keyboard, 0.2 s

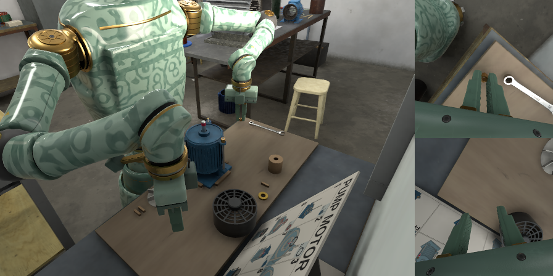R -80 400 316, -1 100 1, -17 -1 99, 39. L 99 513 846, 0 100 -1, 97 0 -24, 10. Base. Camera 553, -3 58 81, 100 5 0

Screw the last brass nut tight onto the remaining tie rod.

L> a12 r22 s21 q8 x1
